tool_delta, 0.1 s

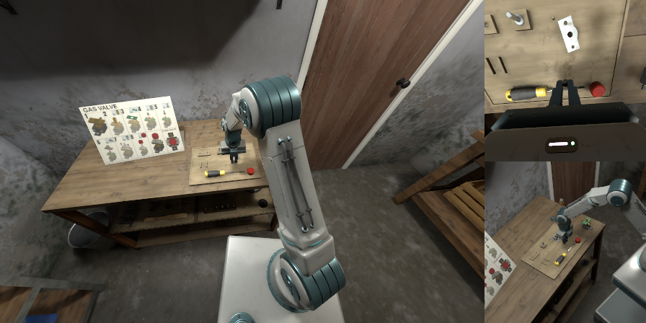R -41 621 528, 0 100 1, 99 0 13, 10. Camera 691, 0 77 64, 100 0 0

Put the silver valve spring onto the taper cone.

R497532460500500500497
